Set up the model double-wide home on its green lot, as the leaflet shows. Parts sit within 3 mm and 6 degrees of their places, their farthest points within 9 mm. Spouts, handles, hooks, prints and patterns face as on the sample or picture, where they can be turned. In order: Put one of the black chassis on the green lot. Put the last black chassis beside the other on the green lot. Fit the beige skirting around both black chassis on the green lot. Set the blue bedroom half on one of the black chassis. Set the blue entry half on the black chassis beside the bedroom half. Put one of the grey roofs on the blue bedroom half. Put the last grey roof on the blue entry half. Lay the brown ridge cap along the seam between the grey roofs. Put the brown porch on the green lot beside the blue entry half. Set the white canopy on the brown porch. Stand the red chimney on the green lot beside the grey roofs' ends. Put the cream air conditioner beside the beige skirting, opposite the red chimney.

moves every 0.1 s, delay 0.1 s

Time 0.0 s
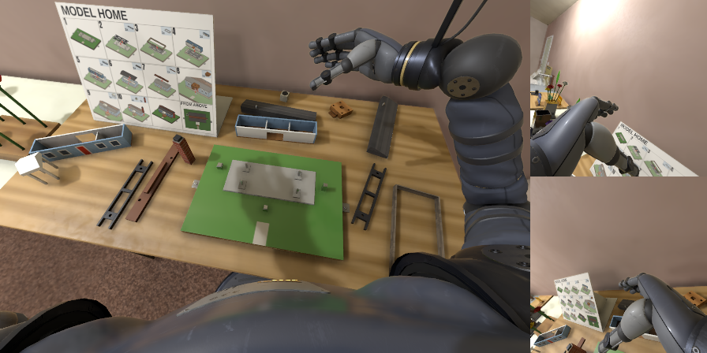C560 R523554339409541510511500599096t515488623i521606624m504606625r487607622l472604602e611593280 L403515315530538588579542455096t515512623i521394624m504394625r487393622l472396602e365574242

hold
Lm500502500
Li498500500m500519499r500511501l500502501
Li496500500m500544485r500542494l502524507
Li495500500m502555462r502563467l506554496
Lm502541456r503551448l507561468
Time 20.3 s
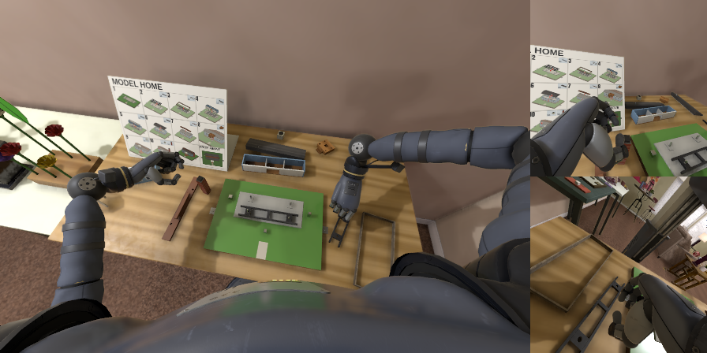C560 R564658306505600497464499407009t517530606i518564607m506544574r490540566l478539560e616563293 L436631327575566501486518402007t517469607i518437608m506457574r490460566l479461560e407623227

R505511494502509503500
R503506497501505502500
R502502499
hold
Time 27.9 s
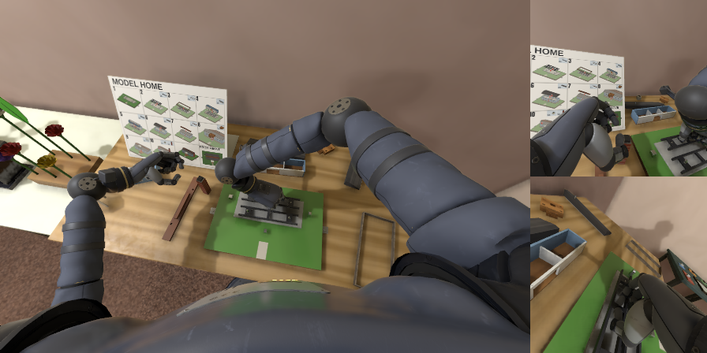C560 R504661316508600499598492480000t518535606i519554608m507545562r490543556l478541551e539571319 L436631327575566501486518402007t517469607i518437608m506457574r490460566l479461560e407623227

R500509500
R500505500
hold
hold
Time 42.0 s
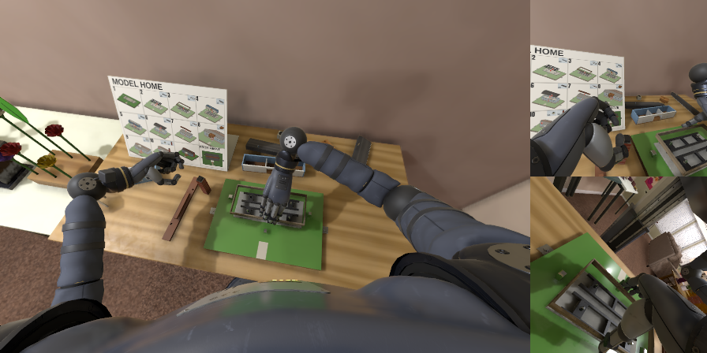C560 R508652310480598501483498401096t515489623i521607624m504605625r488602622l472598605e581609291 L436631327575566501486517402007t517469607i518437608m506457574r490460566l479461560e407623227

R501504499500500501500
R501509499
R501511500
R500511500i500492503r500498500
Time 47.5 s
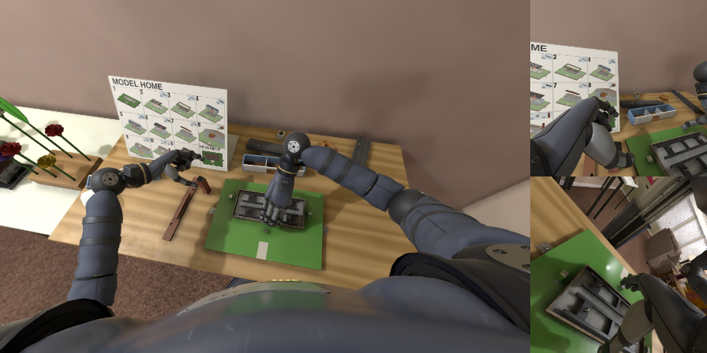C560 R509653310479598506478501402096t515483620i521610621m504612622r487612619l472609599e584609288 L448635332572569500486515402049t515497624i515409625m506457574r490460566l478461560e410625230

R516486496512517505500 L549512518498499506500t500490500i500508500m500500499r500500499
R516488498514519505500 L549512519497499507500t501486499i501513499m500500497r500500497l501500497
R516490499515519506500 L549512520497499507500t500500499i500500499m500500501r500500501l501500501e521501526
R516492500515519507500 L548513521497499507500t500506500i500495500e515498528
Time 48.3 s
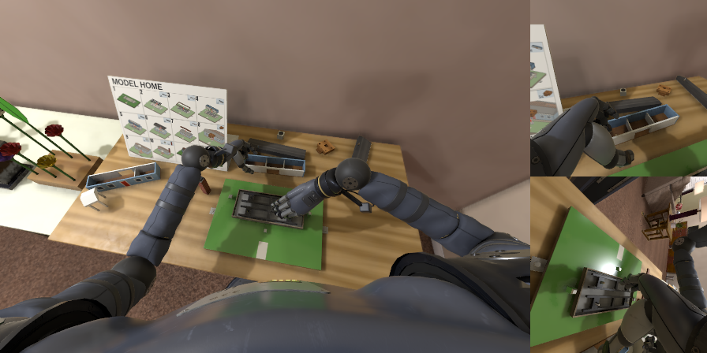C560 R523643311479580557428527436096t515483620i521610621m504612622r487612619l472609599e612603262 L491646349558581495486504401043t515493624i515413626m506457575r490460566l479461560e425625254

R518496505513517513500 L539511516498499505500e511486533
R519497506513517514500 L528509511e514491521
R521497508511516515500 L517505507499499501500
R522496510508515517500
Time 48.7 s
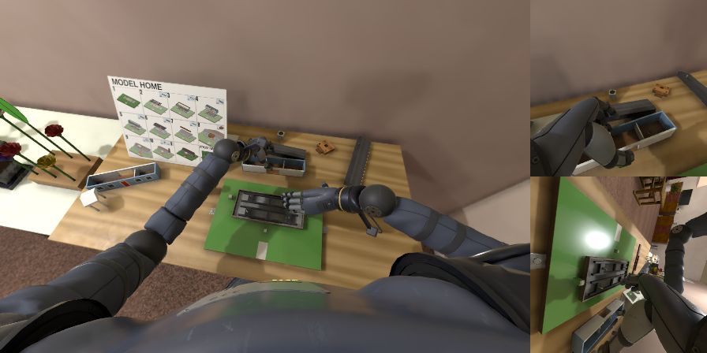C560 R531641314483563576410520462096t515483620i521610621m504612622r487612619l472609599e622595244 L505651355553584493487500401043t515493624i515413626m506457575r490460566l479461560e430619268

R524496514505515519500
R526495518500514520500 L499500500
R526493523494513519500
R525490529490512516500e517451543
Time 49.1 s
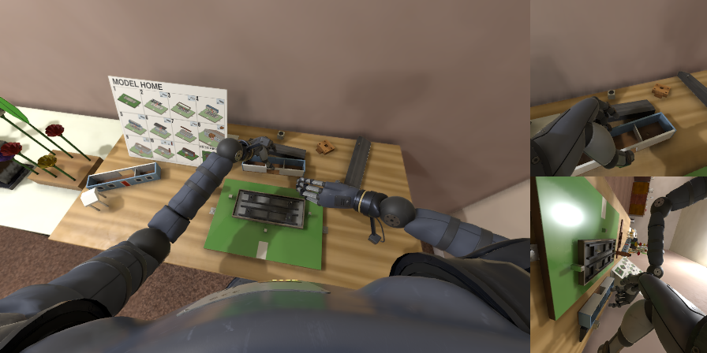C560 R542639321483556581401493484096t515483620i521610621m504612622r487612619l472609599e629584239 L506651356553585493487500401043t515493624i515413626m506457575r490460566l479461560e432619269

R524488531489510513500e510457539
R521487532489508509500
R517487532491507505500
R513489526494505502500
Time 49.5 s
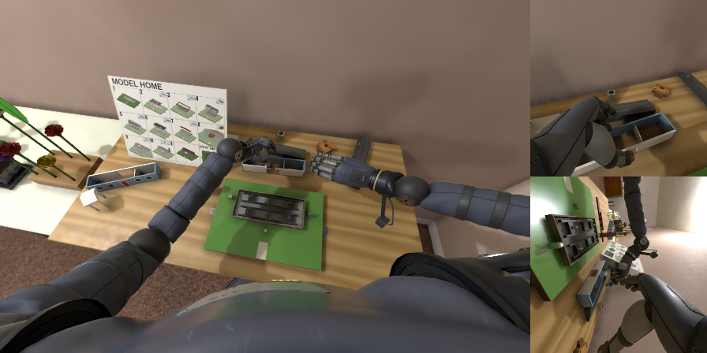C560 R553634335484566574403476501096t515483620i521610621m504612622r487612619l472609599e634565254 L506651355553585493487500401043t515493624i515413626m506457575r490460566l479461560e432619268

R508493518 L500500500
R504496510499501500500
hold
hold
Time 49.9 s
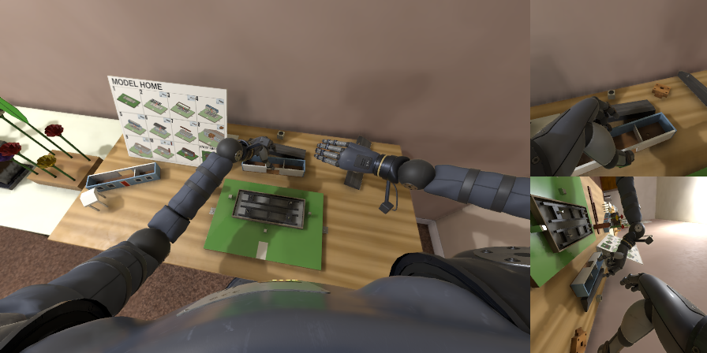C560 R556631341486569571403475506096t515483620i521610621m504612622r487612619l472609599e633562259 L506651356553585493487500401043t515493624i515413626m506457575r490460566l479461560e432619269

hold
hold
hold
R498500500
hold
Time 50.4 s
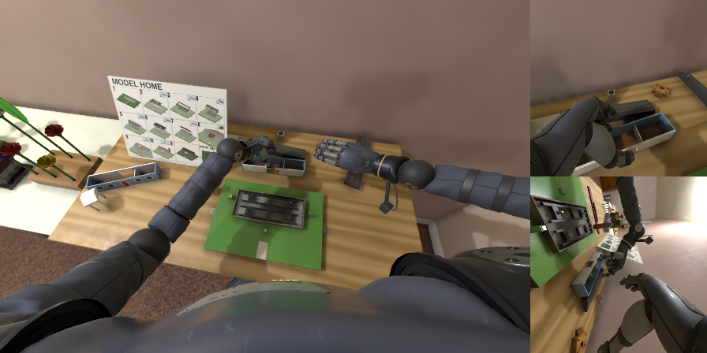C560 R556631341486569571403475506096t515483620i521610621m504612622r487612619l472609599e633562259 L506651356553585493487500401043t515493624i515413626m506457575r490460566l479461560e432619269

hold
hold
L500508500
L500516500
L500517500
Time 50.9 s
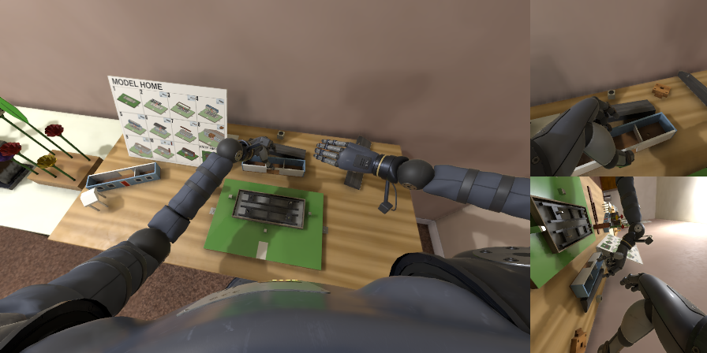C560 R555631341486569572403475506096t515483620i521610621m504612622r487612619l472609599e633562259 L506653356553585493487500401043t515493624i515413626m506457575r490460566l479461560e432619269

L500513500
L500507500
hold
L500500500
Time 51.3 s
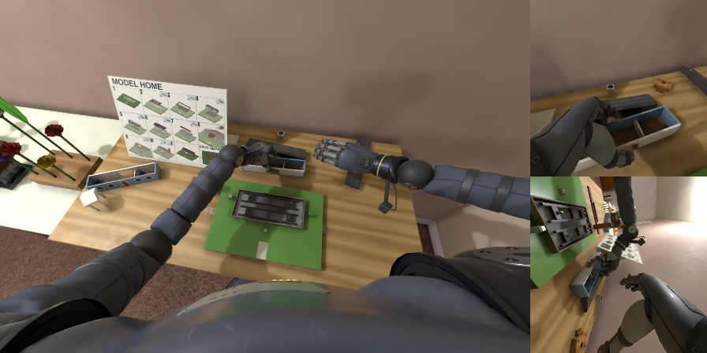C560 R555631341486569571403475506096t515483620i521610621m504612622r487612619l472609599e633562259 L506658356553585493487500401043t515493624i515413626m506457575r490460566l479461560e433620268

Lt500496500i500503500
Lt500495500i500504500
Lt500495500i500504500
Lt500496500i500504500
Lt500497500i500505500
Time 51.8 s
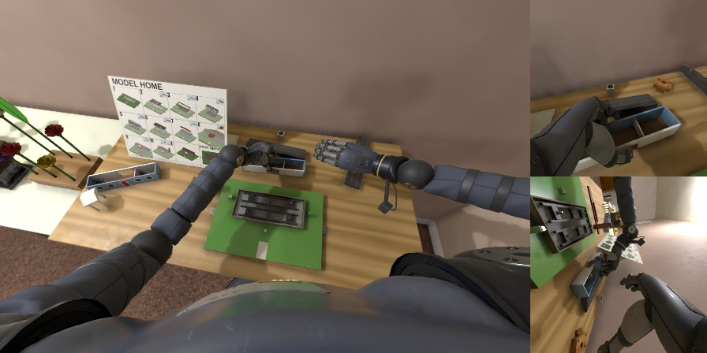C560 R555631341486569572403475506096t515483620i521610621m504612622r487612619l472609599e633562259 L506658356553585493487500401036t515488624i515417626m506457575r490460566l479461560e433620268

Lt500497500
Lt500497500i500505500
Lt500501500i500505500
Lt500497500m500500499
Lt501488498i501511498m500500497r500500498l500500498
Lt501479497i501517497r500500497
Lt501479496i502518496m500500497r500500497l501500497
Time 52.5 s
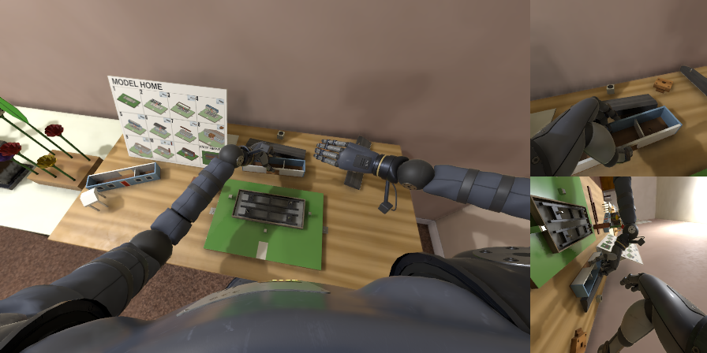C560 R555631341486569572403475506096t515483620i521610621m504612622r487612619l472609599e633562259 L506658356553585493487500401031t515486624i515423626m506457573r490460566l479461559e433620268

Lt501478496i502521496m500500497r500500497
Lm500500497r500500497l501499497
Lm500500497r500500497
Lm500500497r500500497l500500498
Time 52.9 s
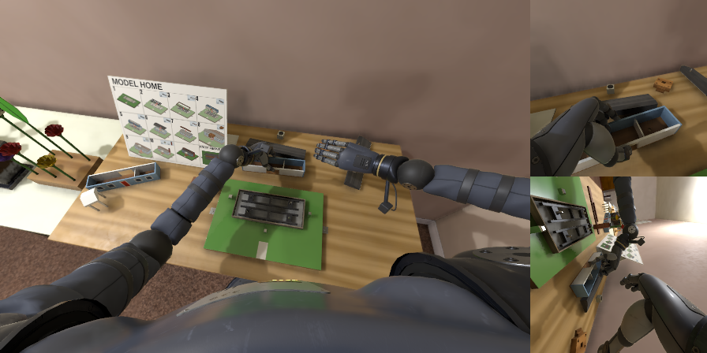C560 R555631341486569572403475506096t515483620i521610621m504612622r487612619l472609599e633562259 L506658356553585493487500401030t515485624i515424625m506457569r490460561l479460555e433620268

Lm500500497r500500497l500500498
L500499500
L500494500m500500497r500499498l500499498
L500488500
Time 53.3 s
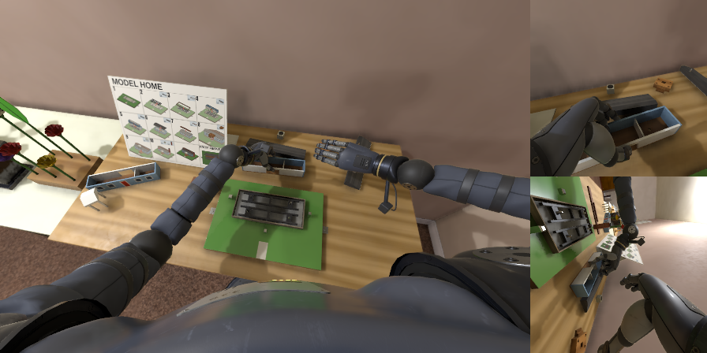C560 R555631341486569571403475506096t515483620i521610621m504612622r487612619l472609599e633562259 L506658356553585493487500401030t515485624i515424626m506457566r491460558l479460553e433620268

L500485500
L500485500m500499499r499499499l500499499
L499491500
hold
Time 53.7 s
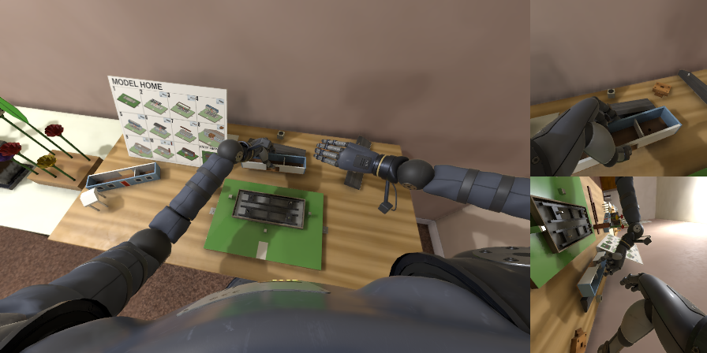C560 R555631341486569572403475506096t515483620i521610621m504612622r487612619l472609599e633562259 L506652356553585493487500401030t515485624i515424626m506456563r490459557l478459552e432619268

Lr500499499
hold
L500499498
L497496492
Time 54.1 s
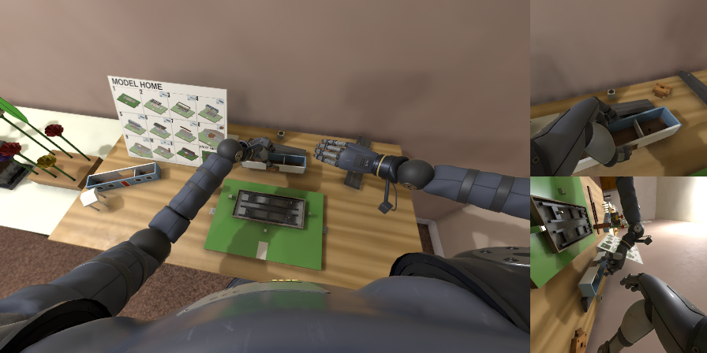C560 R555631341486569571403475506096t515483620i521610621m504612622r487612619l472609599e633562259 L506652356553585493487500401030t515485624i515424626m506456563r490458556l478458551e432619268

L494493484500501500500e487503491
L492489472e474502487
L493487460500501500500e471503480
L495485453500502500500
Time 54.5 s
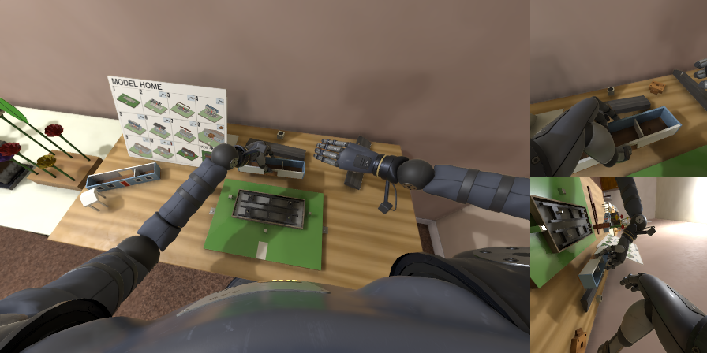C560 R555631341486569571403475506096t515483620i521610621m504612622r487612619l472609599e633562259 L504649346553585493486500401030t514485624i515423626m506456563r490458556l478458551e426620265

L497484451500502500500
L499490453500502500500
L501497456
L501502466499502499500
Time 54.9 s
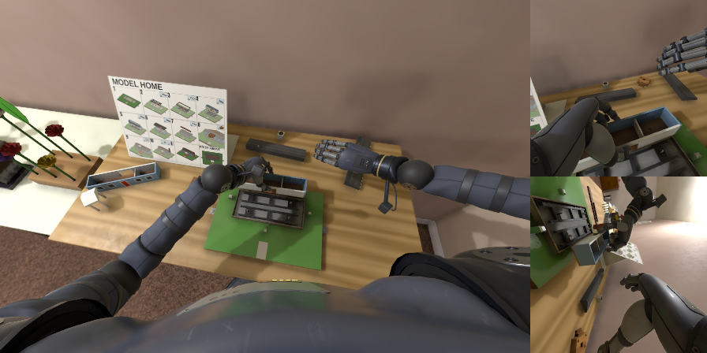C560 R555632341486568572403475505096t515483620i521610621m504612622r487612619l472609599e633562259 L503644326552585492484501401030t514485624i515424626m506456563r490458556l478458551e418623252

L501504479
L500503490
hold
hold
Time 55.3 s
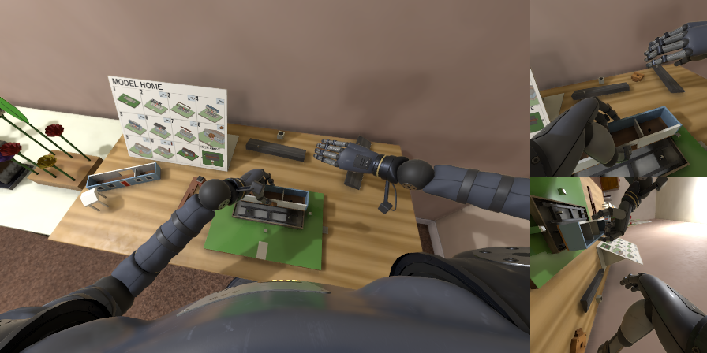C560 R555632341486568572403475506096t515483620i521610621m504612622r487612619l472609599e633562259 L503645317553584491483500401030t514485624i515424626m506456563r490458556l478458551e416625244

hold
hold
hold
hold
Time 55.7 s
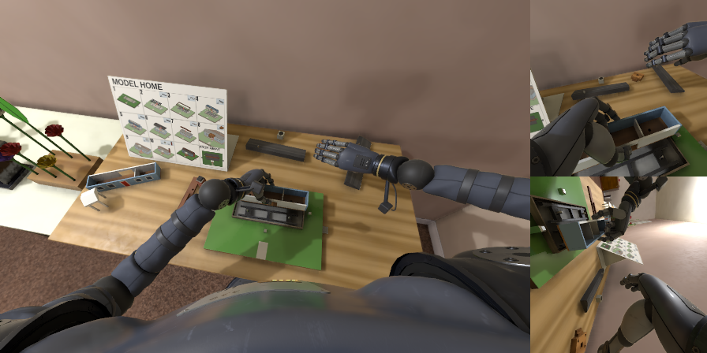C560 R555632341486569572403475506096t515483620i521610621m504612622r487612619l472609599e633562259 L503645317553584491483500402030t514485624i515424626m506456563r490458556l478458551e416625244

L500503501
L500507501
L500509500
L500508499
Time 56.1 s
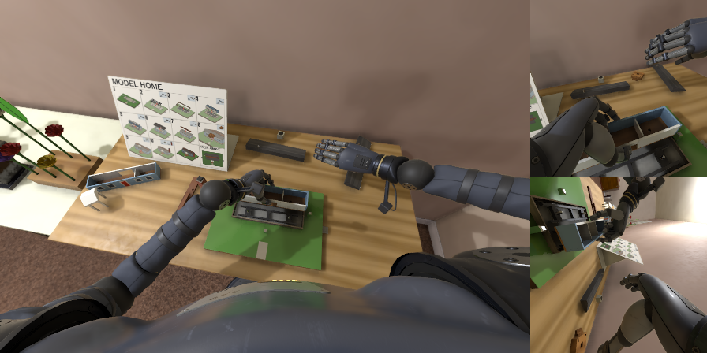C560 R555632341486569571403475506096t515483620i521610621m504612622r487612619l472609599e633562259 L503647318553584490483500402030t514485624i515424626m506456563r490458556l478458551e416625244

L500508500
L500507500
L500504500
hold
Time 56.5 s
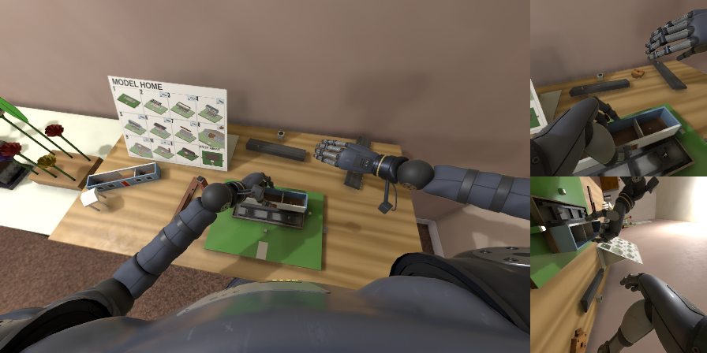C560 R555632341486569572403475506096t515483620i521610621m504612622r487612619l472609599e633562259 L503650318553584491483500402030t515485624i515424626m506456563r490458556l478458551e416625243

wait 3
Lt501489499i501511499
Lt500499500i500501500
Lt500502500i500499500
Lt500503500i500497500
Lt500503500i500497500
Lt500505500i500494500m500501503r500501502l500501501
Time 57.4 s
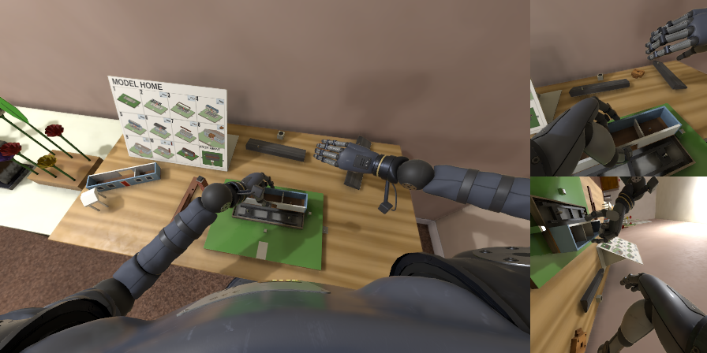C560 R555632341486569572403475506096t515483620i521610621m504612622r487612619l472609599e633562259 L503650318553584491483500402034t515488624i515421626m506456563r490458556l478458551e416625243

Lt500503500m500500506r500503503l500500503
Lm500501507r500501506l500501503
Lm500500506r500501504l501503504
Lm500500505r500500503l501502505
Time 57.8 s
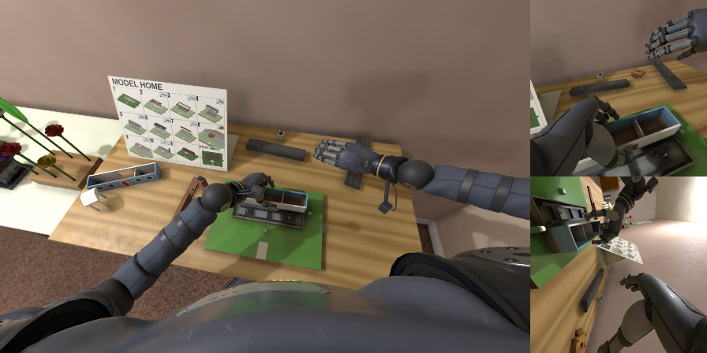C560 R555632341486569572403475506096t515483620i521610621m504612622r487612619l472609599e633562259 L503650318553584491483500402040t515491624i515416626m506457570r490460561l478459554e416625243

Lr500500502
L500500499m500500502r500500502
Lr500500502l500500502
Lm500500501r500500502
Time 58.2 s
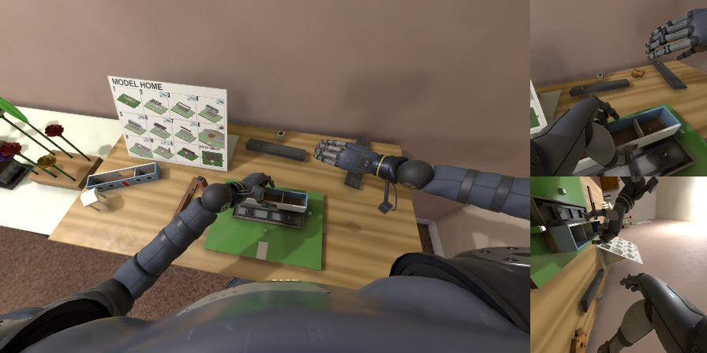C560 R555632341486569572403475506096t515483620i521610621m504612622r487612619l472609599e633562259 L503651318553584491483500402040t515491624i515416626m506456574r490460564l479461558e416625243

L500500500r500500502
L500497500
L500491500
L500484500
L500478500
